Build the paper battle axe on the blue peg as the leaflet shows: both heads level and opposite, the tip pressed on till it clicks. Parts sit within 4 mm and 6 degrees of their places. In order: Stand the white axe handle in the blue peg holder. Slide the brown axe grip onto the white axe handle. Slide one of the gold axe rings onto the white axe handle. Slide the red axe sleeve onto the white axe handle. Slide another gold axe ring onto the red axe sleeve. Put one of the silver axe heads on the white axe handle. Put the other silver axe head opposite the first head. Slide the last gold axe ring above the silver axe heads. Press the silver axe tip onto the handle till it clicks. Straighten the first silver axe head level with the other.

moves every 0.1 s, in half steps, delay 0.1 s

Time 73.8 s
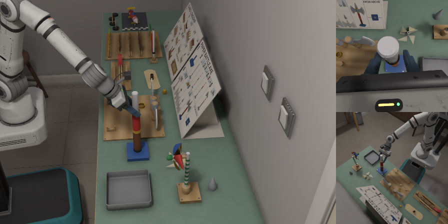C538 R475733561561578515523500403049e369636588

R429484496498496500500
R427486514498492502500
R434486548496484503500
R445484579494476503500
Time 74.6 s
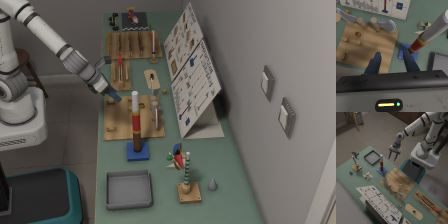C538 R455726580556579524545495411049e349631599

R547502600496466501500
R558514593496466503500
R564528584497468505500
R567538575497470507497
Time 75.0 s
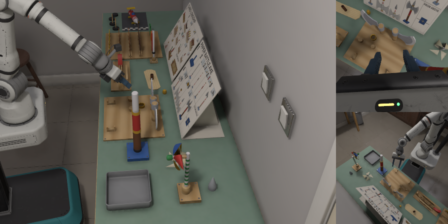C538 R463727601548581534566492425049e356632599

R566552567497472507500
R565562561497474507500
R560574554497474508500
R554580551497476508500
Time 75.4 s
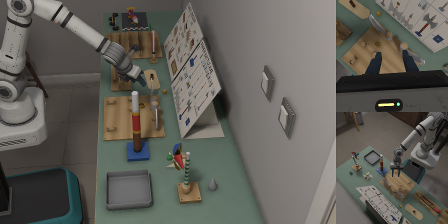C538 R475735614538584540579494438046e376638600

R543584548497476508500
R533582548495476509500
R520566544495480507500
R509544537497484505500
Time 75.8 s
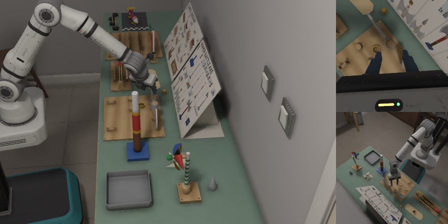C538 R486754627522587543590499456046e397649602

R503518520500490502500
R501506506
R500500500
hold
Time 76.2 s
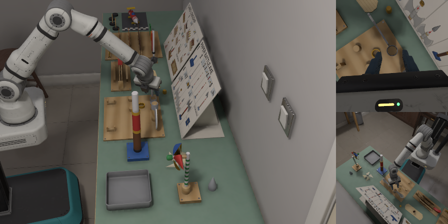C538 R488761632517588544593500463046e402653604

hold
hold
R503520506
R506542513500500498500
R508552517
